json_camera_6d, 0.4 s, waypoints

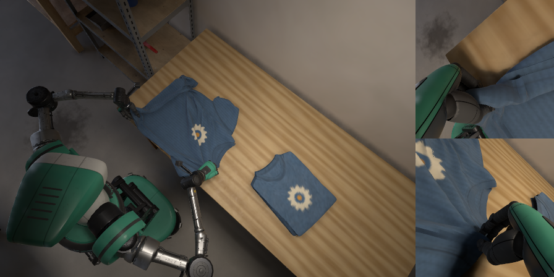R -2 160 1247, 3 28 96, 73 -66 17, 0, tips 16 44 122, 20 59 125, 4 58 125, -12 52 121, -28 55 109. L -383 -126 1338, 39 60 69, 63 37 -68, 0, tips 18 -41 124, 22 -53 127, 4 -47 125, -12 -47 122, -28 -49 109. Base. Camera 2077, 0 -31 -95
{"right": {"position": [-0.002, 0.160, 1.247], "rotation": [-0.683, -0.696, 0.223, 0.730, -0.662, 0.170], "gripper": 0.000, "thumb": [0.016, 0.044, 0.122], "index": [0.020, 0.059, 0.125], "middle": [0.004, 0.058, 0.125], "ring": [-0.012, 0.052, 0.121], "little": [-0.028, 0.055, 0.109]}, "left": {"position": [-0.383, -0.126, 1.338], "rotation": [0.669, -0.706, 0.231, 0.630, 0.373, -0.681], "gripper": 0.000, "thumb": [0.018, -0.041, 0.124], "index": [0.022, -0.053, 0.127], "middle": [0.004, -0.047, 0.125], "ring": [-0.012, -0.047, 0.122], "little": [-0.028, -0.049, 0.109]}, "base": [0.000, 0.000, 0.000]}

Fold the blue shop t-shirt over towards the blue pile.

{"right": {"position": [0.030, 0.171, 1.240], "rotation": [-0.709, -0.672, 0.214, 0.704, -0.692, 0.162], "gripper": 0.001, "thumb": [0.021, 0.079, 0.098], "index": [0.020, 0.034, 0.114], "middle": [0.005, 0.046, 0.119], "ring": [-0.012, 0.053, 0.121], "little": [-0.028, 0.055, 0.109]}, "left": {"position": [-0.346, -0.118, 1.337], "rotation": [0.669, -0.706, 0.232, 0.630, 0.373, -0.681], "gripper": 0.000, "thumb": [0.022, -0.086, 0.096], "index": [0.018, -0.023, 0.111], "middle": [0.005, -0.036, 0.118], "ring": [-0.012, -0.047, 0.122], "little": [-0.028, -0.049, 0.109]}, "base": [0.000, 0.000, 0.000]}
